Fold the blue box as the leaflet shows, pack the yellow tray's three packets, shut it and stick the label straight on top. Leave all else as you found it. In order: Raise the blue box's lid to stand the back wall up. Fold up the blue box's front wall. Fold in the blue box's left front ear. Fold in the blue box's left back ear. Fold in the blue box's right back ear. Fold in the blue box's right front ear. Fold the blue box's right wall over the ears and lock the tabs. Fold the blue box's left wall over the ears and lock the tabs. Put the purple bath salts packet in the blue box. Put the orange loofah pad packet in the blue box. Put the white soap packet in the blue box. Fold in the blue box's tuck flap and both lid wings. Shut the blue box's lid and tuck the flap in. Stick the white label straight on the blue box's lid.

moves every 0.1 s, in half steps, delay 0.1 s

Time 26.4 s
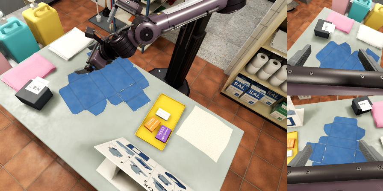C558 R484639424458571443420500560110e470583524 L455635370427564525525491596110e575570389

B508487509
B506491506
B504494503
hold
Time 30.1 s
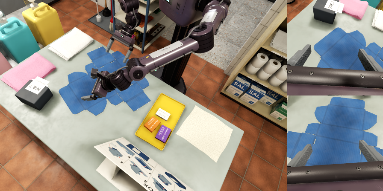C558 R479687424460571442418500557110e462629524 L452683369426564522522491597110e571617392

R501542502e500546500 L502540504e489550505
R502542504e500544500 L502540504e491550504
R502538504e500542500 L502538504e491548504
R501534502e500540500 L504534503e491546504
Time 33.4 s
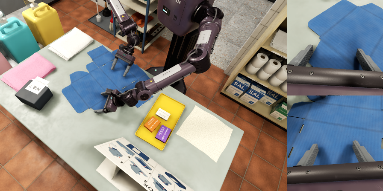C558 R482720425462569439415500553080e462654527 L460721371423561519522497598101e577645389

R513514527504494498500 L532504529503502492500
R512514525505494497500 L530504526503502492500
R508514516505496497500 L520504519
L509504514503502496500
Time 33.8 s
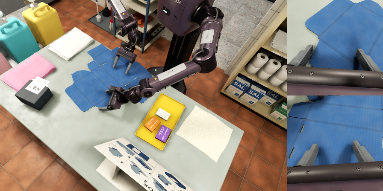C558 R485720429464569437413500549080e461652531 L466721374425563519522496597101e582642387

hold
hold
R497522508504496498500 L510502506500510491500
R493530508504494498500 L514500507500516487500
R494534510505494497500 L512496506501512488500
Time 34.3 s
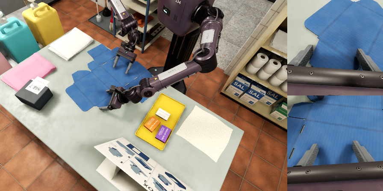C558 R485721429465569437413500548080e461652532 L466721375427565521525496597101e582641387

L504494505
L500498500
L497500493
L496500491500500500500
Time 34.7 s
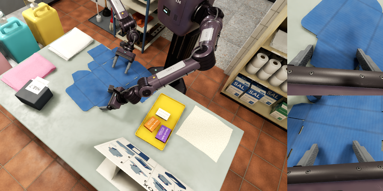C558 R484721429466568435412500547080e461652534 L467720375431568525530495595100e580639388

L496502495
L498506501
L502506504
L504506509
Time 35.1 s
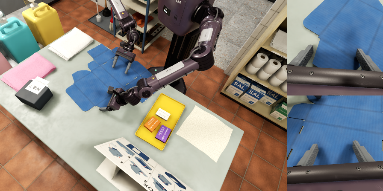C558 R484721429466568435412500547080e461652534 L467720373431568525530495595100e579640388

L507504514
L507502514
L504500509505500497500
L504488509519500493500
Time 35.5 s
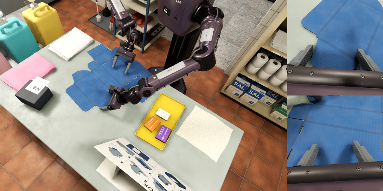C558 R483721429466568435412500547080e461652534 L468721375431568525530496595101e580640388

L503474507530500488500
L501468506534502488500
R503534512 L501470506536502487500
L501472506536500487500
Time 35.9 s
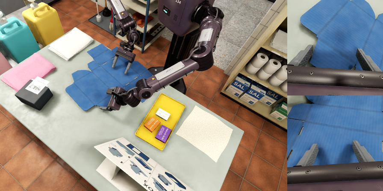C558 R483721429466568435412500547080e460652534 L468716374434566537529478593101e578640388

L500472504536500487500
L503474505538502487500
L501476506537502489500
L498480510532500489500
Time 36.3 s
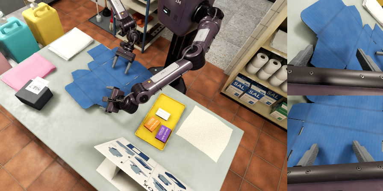C558 R484720429466568435411500547080e460652534 L468710373440560553526452584101e570644392

L494482512531500490500
L496480520527502492500
L498466528519502493500e484504512
L498456529512502497500
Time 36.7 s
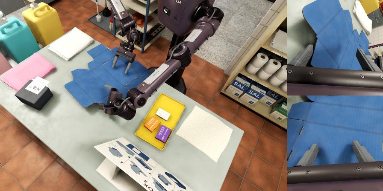C558 R484721429466568435412500547080e460652534 L467706373444551565522434571101e558653401

L501468522
hold
L501498506502500499500
hold
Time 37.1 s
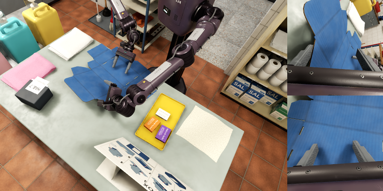C558 R484721429466568435412500547080e461652534 L467700376445549568522430568100e561648398

L506490508502502504500
L524462518505508520500e545482468
L541434527506512532500e579474452
L546444540512512539500
